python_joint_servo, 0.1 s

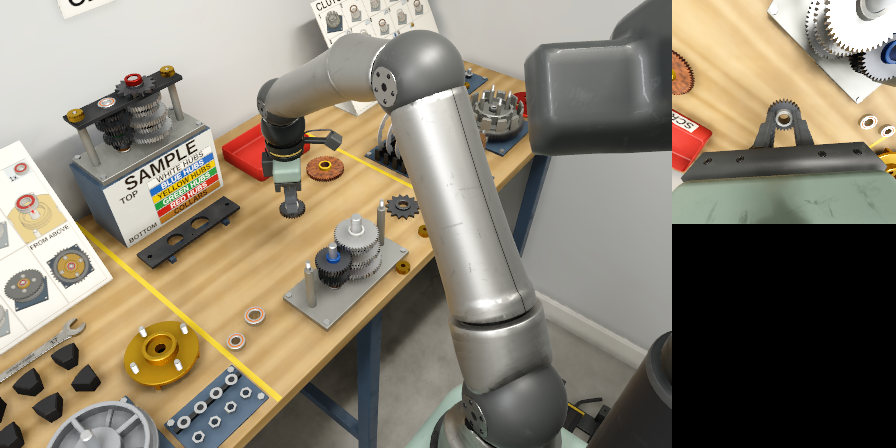R joints 24 35 11 92 -8 54 -56, 578 -160 106, 1 0 -100, -71 70 -1, 24. Torso joints 547. Base. Camera -32 361 816, 49 -52 -70, -75 -66 -3
arm.servo_j([0.425, 0.608, 0.192, 1.597, -0.135, 0.941, -0.978])
arm.gripper.move(0.024)
torso.move(0.547)
base.move(0.000, 0.000, 0.000)

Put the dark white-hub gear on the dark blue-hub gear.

arm.servo_j([0.447, 0.467, 0.205, 1.759, -0.114, 0.926, -0.984])
arm.gripper.move(0.013)
